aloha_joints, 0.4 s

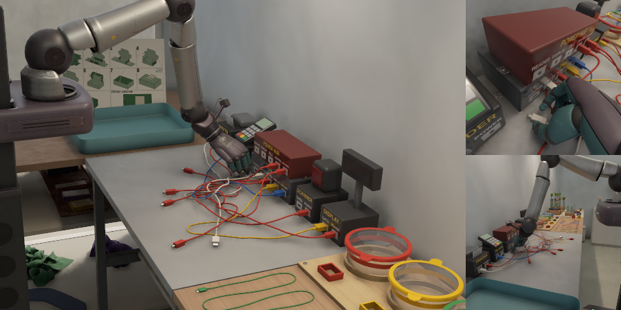R joints -3 72 14 92 65 -45 7, 621 42 25, 39 16 -91, 40 -92 0, 10, tips 15 29 124, 15 64 125, 6 44 74, -10 40 66, -21 39 60. Torso joints 811. Base. Camera -230 -1652 799, 41 84 -36, 91 -42 4
[-0.053, 1.258, 0.243, 1.604, 1.130, -0.786, 0.131, 0.11, 0.015, 0.029, 0.124, 0.015, 0.064, 0.125, 0.006, 0.044, 0.074, -0.010, 0.040, 0.066, -0.021, 0.039, 0.060, 0.811, 0.000, 0.000, 0.000]

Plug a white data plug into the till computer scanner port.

[-0.206, 1.307, 0.197, 1.600, 1.157, -1.035, 0.157, 0.04, 0.014, 0.030, 0.124, 0.015, 0.061, 0.125, 0.006, 0.043, 0.074, -0.010, 0.040, 0.067, -0.020, 0.039, 0.060, 0.811, 0.000, 0.000, 0.000]
